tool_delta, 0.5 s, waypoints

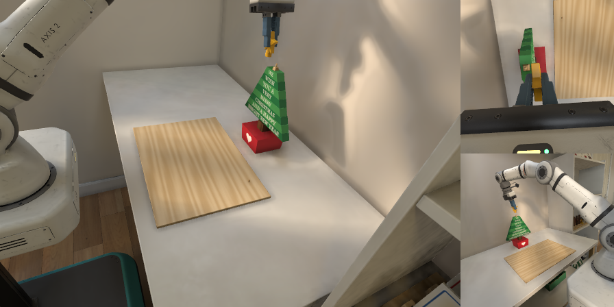R 130 190 759, 11 97 -23, -91 0 -42, 12. Base. Camera 529, 6 61 79, 100 -9 0

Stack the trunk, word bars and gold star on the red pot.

R512476514500500499489 B500500500
